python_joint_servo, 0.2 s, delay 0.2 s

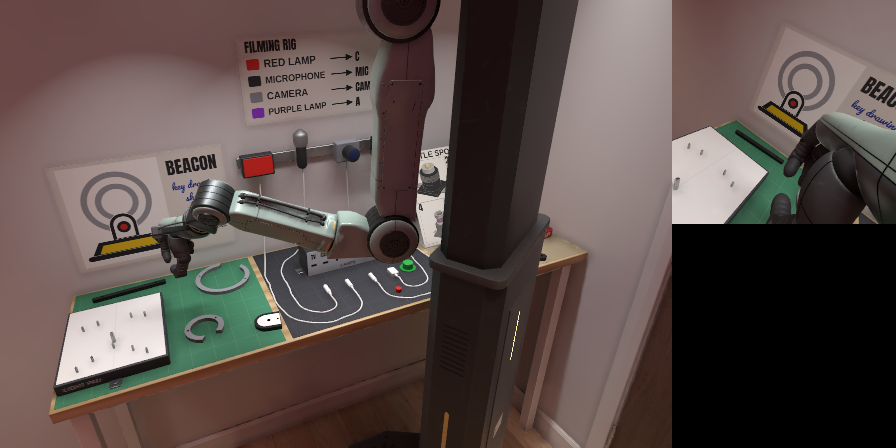R joints -41 -5 116 -34 -75 60, 504 235 975, 23 14 -96, 94 -29 19, 12, tips 22 34 129, 23 77 131, 8 52 90, -14 48 80. Torso joints 777. Base. Camera -313 674 1493, 55 -70 -45, -80 -60 -3
arm.servo_j([-0.721, -0.093, 2.028, -0.595, -1.311, 1.041])
arm.gripper.move(0.012)
arm.move_thumb(0.022, 0.034, 0.129)
arm.move_index(0.023, 0.077, 0.131)
arm.move_middle(0.008, 0.052, 0.090)
arm.move_ring(-0.014, 0.048, 0.080)
torso.move(0.777)
base.move(0.000, 0.000, 0.000)

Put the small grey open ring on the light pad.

arm.servo_j([-0.699, -0.150, 1.937, -0.627, -1.199, 1.225])
arm.gripper.move(0.010)
arm.move_thumb(0.022, 0.035, 0.128)
arm.move_index(0.024, 0.077, 0.130)
arm.move_ring(-0.014, 0.048, 0.079)
